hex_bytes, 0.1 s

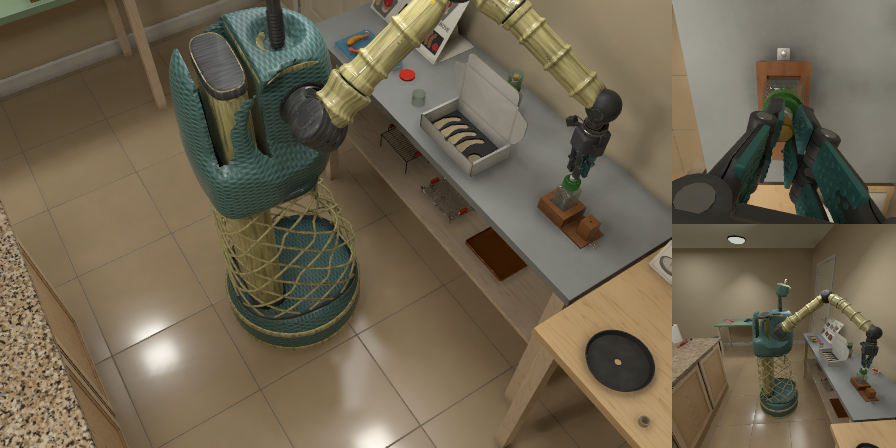R 646 1372 1207, 0 100 -1, 97 0 26, 12. Base. Camera 1569, -2 80 60, 100 2 0

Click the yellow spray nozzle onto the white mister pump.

80480282C800800800FFF800800800
